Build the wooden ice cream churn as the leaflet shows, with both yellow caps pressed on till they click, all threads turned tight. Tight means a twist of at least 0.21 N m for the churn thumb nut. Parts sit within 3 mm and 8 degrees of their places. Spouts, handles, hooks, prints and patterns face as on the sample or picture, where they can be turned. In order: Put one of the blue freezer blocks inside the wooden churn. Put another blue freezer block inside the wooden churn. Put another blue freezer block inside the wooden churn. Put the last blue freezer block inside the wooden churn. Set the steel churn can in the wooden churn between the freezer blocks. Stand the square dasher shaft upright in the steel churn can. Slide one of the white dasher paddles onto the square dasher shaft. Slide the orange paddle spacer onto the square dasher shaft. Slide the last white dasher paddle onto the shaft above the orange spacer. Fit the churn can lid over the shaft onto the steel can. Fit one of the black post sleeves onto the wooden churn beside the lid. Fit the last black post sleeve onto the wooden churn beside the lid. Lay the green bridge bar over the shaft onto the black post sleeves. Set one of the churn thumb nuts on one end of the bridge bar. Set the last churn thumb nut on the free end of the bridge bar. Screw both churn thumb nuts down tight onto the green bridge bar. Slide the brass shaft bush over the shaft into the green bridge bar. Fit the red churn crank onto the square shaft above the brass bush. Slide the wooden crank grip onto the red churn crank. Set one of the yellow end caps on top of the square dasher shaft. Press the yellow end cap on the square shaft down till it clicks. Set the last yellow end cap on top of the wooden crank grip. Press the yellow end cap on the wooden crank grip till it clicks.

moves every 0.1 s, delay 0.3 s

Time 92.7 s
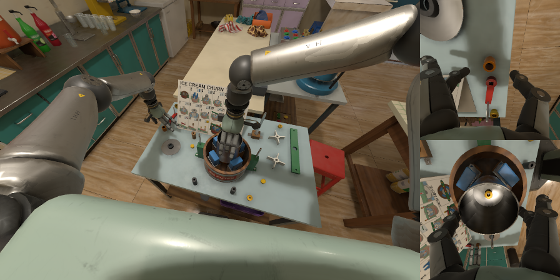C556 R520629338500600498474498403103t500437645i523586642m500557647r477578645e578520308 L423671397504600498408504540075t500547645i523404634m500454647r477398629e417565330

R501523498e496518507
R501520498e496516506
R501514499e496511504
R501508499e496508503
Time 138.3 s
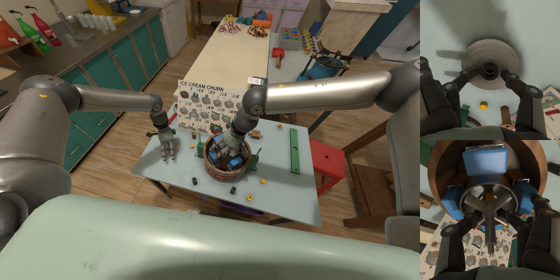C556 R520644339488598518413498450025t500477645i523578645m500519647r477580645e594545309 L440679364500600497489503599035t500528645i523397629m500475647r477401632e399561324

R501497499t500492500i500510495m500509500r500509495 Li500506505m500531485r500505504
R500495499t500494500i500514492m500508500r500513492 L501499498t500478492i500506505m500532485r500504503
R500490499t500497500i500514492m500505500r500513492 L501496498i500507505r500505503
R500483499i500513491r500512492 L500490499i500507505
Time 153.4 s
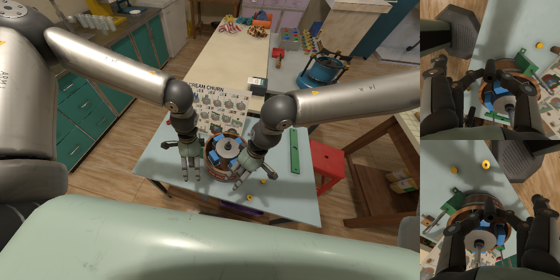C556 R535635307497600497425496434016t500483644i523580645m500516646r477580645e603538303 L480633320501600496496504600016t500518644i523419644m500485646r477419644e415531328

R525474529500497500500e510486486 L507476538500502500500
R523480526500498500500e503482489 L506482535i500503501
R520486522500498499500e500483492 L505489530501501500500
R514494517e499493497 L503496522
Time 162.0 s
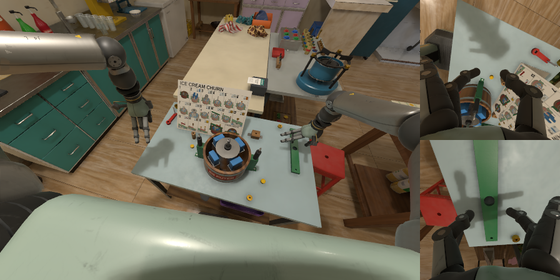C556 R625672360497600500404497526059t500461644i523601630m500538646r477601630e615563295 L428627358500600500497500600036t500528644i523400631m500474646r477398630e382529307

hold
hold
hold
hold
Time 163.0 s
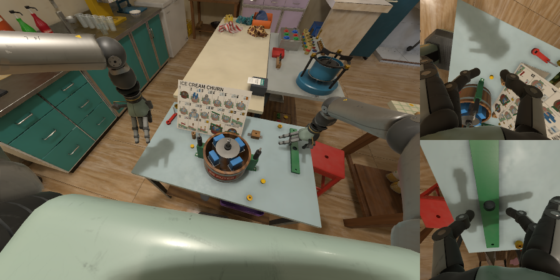C556 R624678360497600500404497527057t500462644i523601630m500537646r477601630e614566296 L428627358500600500497500600036t500528644i523400631m500474646r477398630e382529307

R500507499t500497501
hold
Ri500503497r500503497
hold
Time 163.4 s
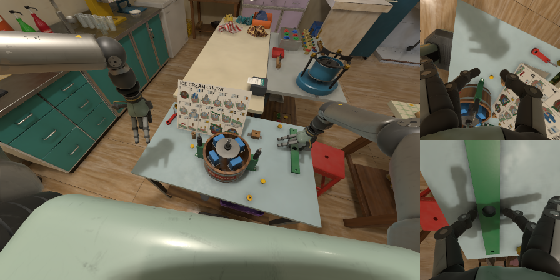C556 R624683360496600501404496527049t500466644i523601631m500532646r477601631e612570296 L428627358500600499497500600036t500528644i523400631m500474646r477398630e382529307

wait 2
R500500498t500502500i500502498m500498500r500502498 Li500498498m500501500
Rt500505500m500494500 L500498499t500496500m500504500
R500501499t500508500m500491500
R499501499500500500500t500505500m500495500 Li500497497m500504500
Rt500505500 Lt500496500m500504500
Rt500505500m500500499 Lm500504500
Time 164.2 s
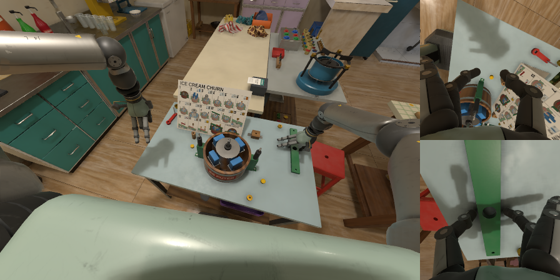C556 R624683360497600501404497528048t500466645i523600632m500532647r477600632e612570296 L428626358500600499497501600035t500528644i523400632m500475646r477398630e382529307

Lt500497500
Rt500501500m500497500 Lt500496500m500502500
Rt500509498i500501499m500484496r500501499 Lt500496499i500497497m500507498r500501501
R499500499t500518494i500498501m500471490r500498501 Lt500501501i500496497m500500501r500499500
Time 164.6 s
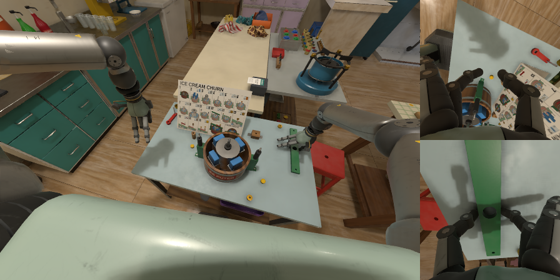C556 R625684360497600501404497528040t500470645i523600632m500528647r477600632e612571297 L428626358500600500497500600025t500523644i523401632m500480646r477398630e382529307

R499497499t500524491i500495504m500465484r500495504 Lt500500501m500501500
R499491498i500494504m500467485r500494504 Lt500493498i500498499m500510496r500503503
R500481499500499500500t500524492i500496503m500466485r500496503 Lt500499500i500498498m500499500r500501500
R500472499500497500500i500498502r500498502e505481499 Li500499499r500498498
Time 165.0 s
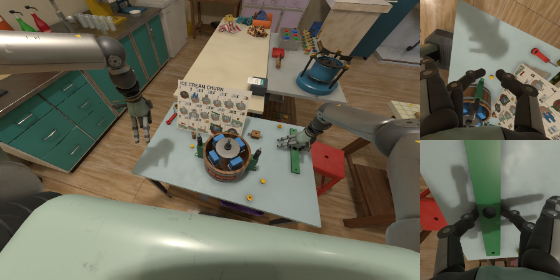C556 R624684360497600501404497528037t500471645i523598633m500525646r477598633e611571297 L428626358500600499497500600018t500520644i523401632m500484646r477398629e382529307

R499463498500494500500 Lt500502501
R498455497500491500500 Li500498498
R495450498500488500500i500499500r500499500
R491450497500486500500i500498501r500498501
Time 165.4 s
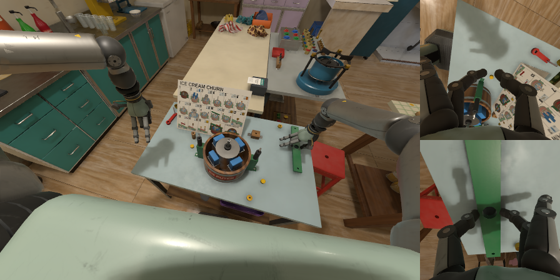C556 R624677360497600501403497525035t500472644i523589640m500525646r477589640e614565295 L428626358499600499497501600015t500518644i523399631m500485645r477401632e382529307

R483452496500485500500i500496502r500496502
R475456494500484500500i500495503r500495503
R468461493499482501500
R464467492499482501500i500496502r500496502
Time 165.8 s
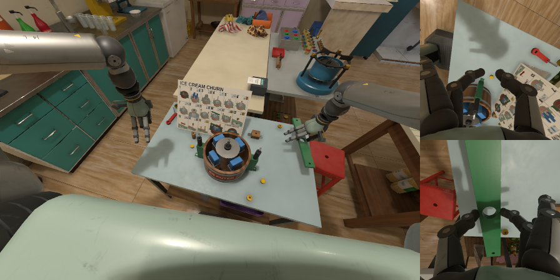C556 R622657359497600501400497508035t500472645i523588640m500525646r477588640e620551291 L428626358500600499497501600019t500519645i523399631m500483646r477399631e382529307

R460472492500482500500
R459478491500483500500
R457481491500482500500i500497501r500497501
R457484490499482500500e489487508
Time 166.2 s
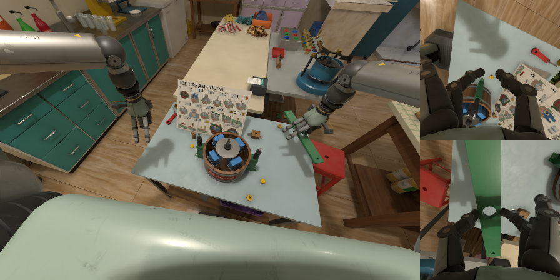C556 R609640357497600500402497482035t500472645i523583643m500525646r477583643e621541288 L428626358500600499497501600019t500519645i523399631m500483646r477399631e382529307

R456485491500482500500e487488510
R457486491500483500500i500498501r500498501e487490510
R457486490500483501500e485490511
R457486490499482501500e483489512
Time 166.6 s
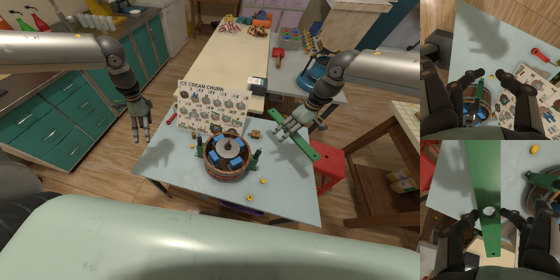C556 R591632353498600499410497456035t500472645i523580644m500525646r477580644e619535289 L428626358499600499497501600019t500519645i523399631m500483646r477399631e382529307

R456486490500482500500e481490513 L500499499
R454486490500482500500e479490514
R454486489500482500500e477490514
R453485489500482500500e474489514
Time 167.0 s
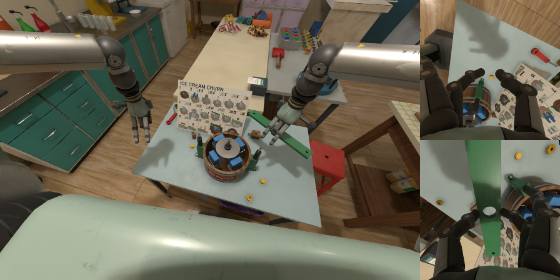C556 R572627349498600498426497433035t500472645i523578645m500525646r477578645e614530293 L428626358500600499497501600019t500519645i523399631m500483646r477399631e382529307

R452485489500484500500e471490515
R450485489500484501500e469490515
R452487489500485501500e468491514
R453490489500487501500e467495514
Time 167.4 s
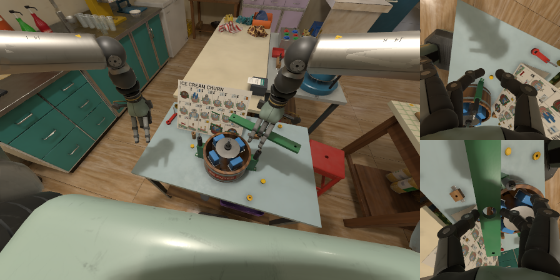C556 R552621345499600498447498415035t500472645i523578645m500525646r477578645e604525298 L428626358500600499497501600019t500519645i523399631m500483646r477399631e383529307

R459497490500490500500e469499513
R467505492500492500500e473503512
R478511495e481507510
R488514496500498501500e490509507
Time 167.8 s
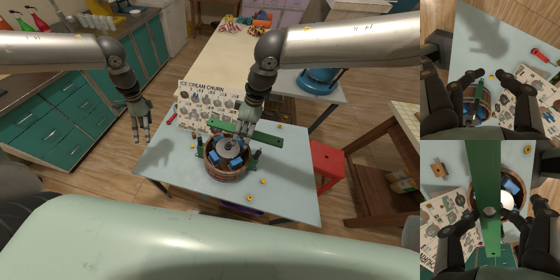C556 R530617340499600498467498406035t500472645i523578645m500525646r477578645e591521304 L428626358500600499497501600019t500519645i523399631m500483646r477399631e383529307

R496512497
R500506499
R501502499
hold
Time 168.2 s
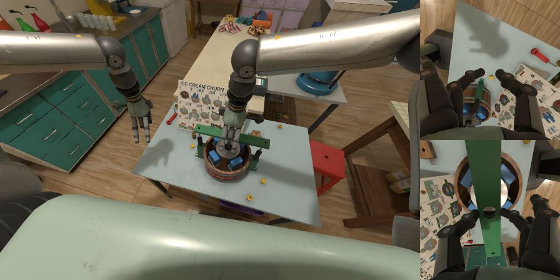C556 R520622338499600497475497403035t500472645i523578645m500525646r477578645e582524308 L428627358500600499497501600019t500519645i523399631m500483646r477399631e383529307

hold
hold
hold
hold
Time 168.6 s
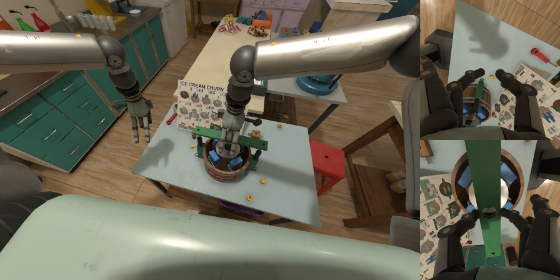C556 R519624338499600497475497403035t500472645i523578645m500525646r477578645e582525309 L428626358500600499497501600019t500519645i523399631m500483646r477399631e383529307

hold
R502498498 L502498498
hold
R502498499
hold
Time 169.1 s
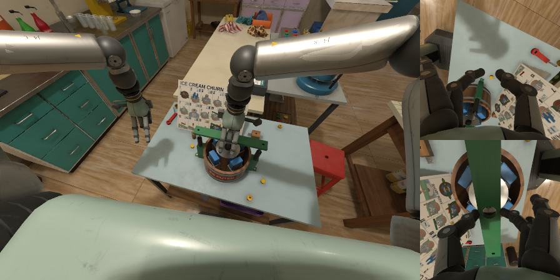C556 R519624338499600497475497403035t500472645i523578645m500525646r477578645e582525309 L428626358500600499497501600019t500519645i523399631m500483646r477399631e383529307

hold
hold
hold
hold
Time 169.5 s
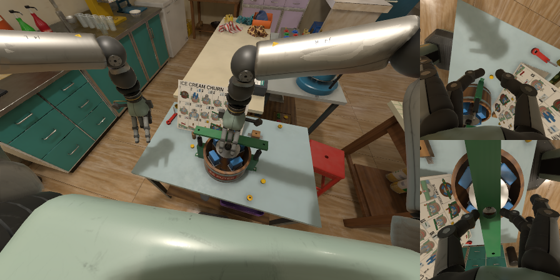C556 R520624338499600497475497403035t500472645i523578645m500525646r477578645e582525309 L428626358500600499497501600019t500519645i523399631m500483646r477399631e383529307

R500501499
R500504499500501499500
R500506499
R500506499
R501505499
R501504499
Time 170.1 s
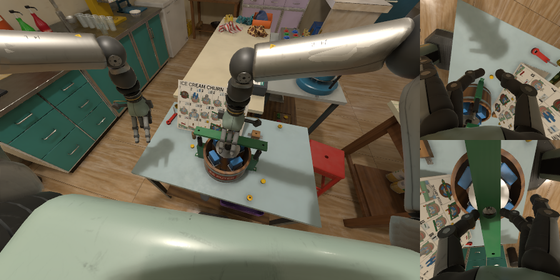C556 R519626338500600497474497403035t500472645i523578645m500525646r477578645e582526309 L428626358500600499497501600019t500519645i523399631m500483646r477399631e383529307

R501504499
R501503498
R500502498
R500501499
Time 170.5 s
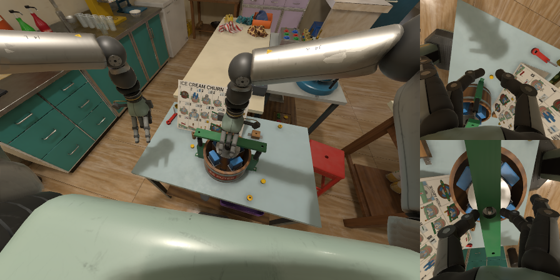C556 R519629339500600497474497403035t500472645i523578645m500525646r477578645e581528310 L428626358500600499497501600019t500519645i523399631m500483646r477399631e383529307

R501502499
R501504499
R501508499
R501511499
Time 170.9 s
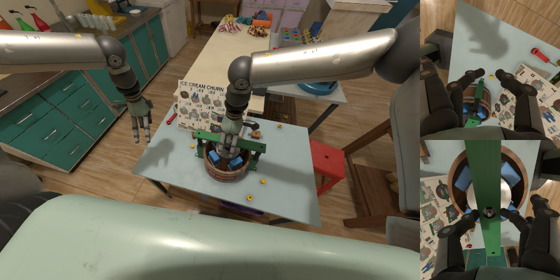C556 R519630339500600497474497403035t500472645i523578645m500525646r477578645e581529311 L428626358500600499497501600019t500519645i523399631m500483646r477399631e383529307

R501510498
R501507498
R501503498
hold
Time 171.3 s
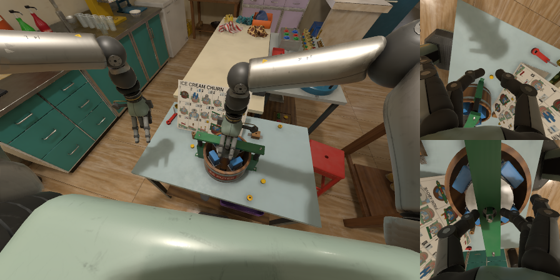C556 R519635339500600497474497404035t500472645i523578645m500525646r477578645e580531311 L428626358500600499497501600019t500519645i523399631m500483646r477399631e383529307

R501498499
hold
R501499499t500518494m500473490
Rt500506499m500490498
R501499498t500499500m500500501
Rm500501500
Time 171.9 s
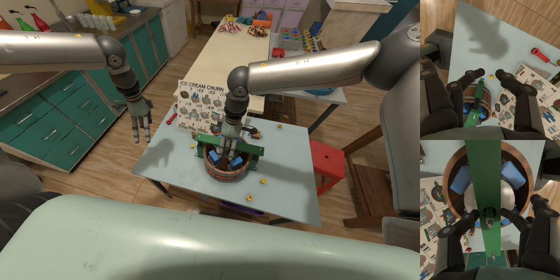C556 R520637339500600497474497403035t500472645i523578645m500525646r477578645e580533312 L428626358500600499497501600019t500519645i523399631m500483646r477399631e383529307

hold
Rt500500499m500500499
R501499499t500498499m500502499
R501498499t500493500i500508496m500508500r500508496
R500495499t500492500i500514492m500508500r500514492
R500491499t500495500i500517490m500506500r500517490
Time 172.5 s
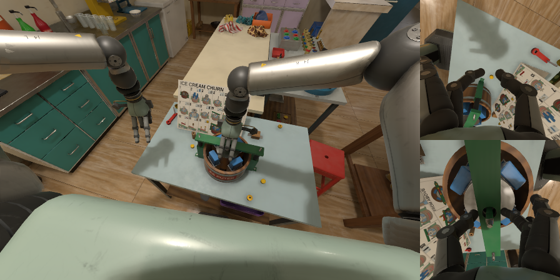C556 R520637339500600497474497403040t500469645i523578645m500527647r477578645e580533312 L428626358500600499497501600019t500519645i523399631m500483646r477399631e383529307

R501485498t500498500i500513491m500502500r500513491
R501475498i500511492r500511491
R503467501500499499500i500508494r500508494e499478493
R515470509500496498500
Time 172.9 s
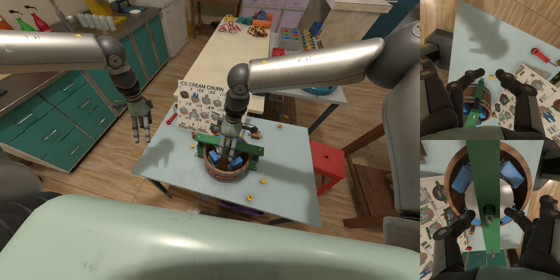C556 R519634339500600497474497403054t500463644i523593637m500535647r477592637e580532312 L428626358500600499497501600019t500519645i523399631m500483646r477399631e383529307

R528477517500492498500i500502498r500503498
R538493523499488497500
R542506526499486496500i500502498
R542513527500484495500
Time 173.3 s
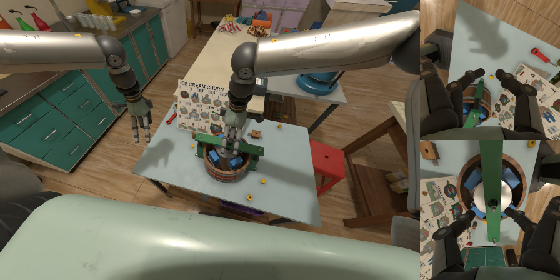C556 R524622342502600498478498402054t500463644i523602630m500535647r477602630e582524309 L428626358500600500497500600019t500519645i523399631m500483646r477399631e383528307

R540515526501483495500
R539515524501483495500
R538514522502483495500
R538514523502482495500
